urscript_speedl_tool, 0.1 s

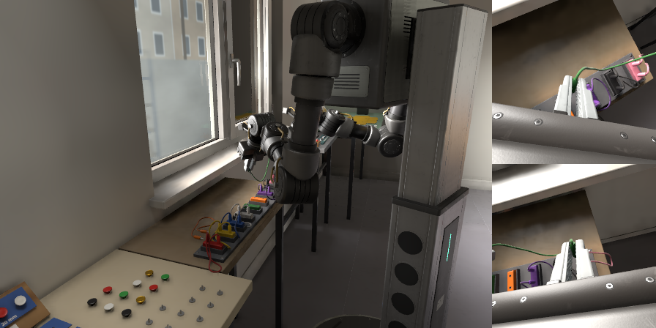R 114 318 1355, -65 69 32, 43 -2 90, 8. L 2 355 1209, -22 84 49, 89 -3 45, 8. Base. Camera 1235, -1 27 96, 100 2 0

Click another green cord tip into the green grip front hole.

speedl(in_tool([-0.179, -0.026, -0.126, 0.11, 0.11, -0.04]), a=5) # right
rq_move(255) # right
speedl(in_tool([-0.091, 0.087, -0.094, -0.16, 0.66, 0.27]), a=5) # left
rq_move(255) # left
set_base([0.000, 0.000, 0.00])
